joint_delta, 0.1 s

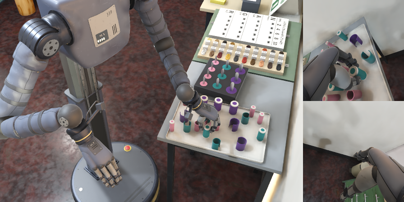R joints -10 41 5 136 31 -84 25, 405 -304 283, 0 0 -100, 100 0 0, 96, tips 15 -12 123, 21 106 124, 4 106 125, -13 107 122, -28 104 102. L joints 6 19 -35 97 -16 -79 73, 471 199 76, 1 0 -100, -82 -58 -1, 22, tips 14 -25 125, 24 -61 126, 6 -64 126, -10 -41 63, -21 -39 57. Torso joints 916. Base. Camera 946 -647 1234, -48 50 -72, 74 67 -3

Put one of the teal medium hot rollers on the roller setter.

R501501501502501498501500 L496531519588531437470485t501490498i499507498m500504498r500500497l501500498 T499 B500500500
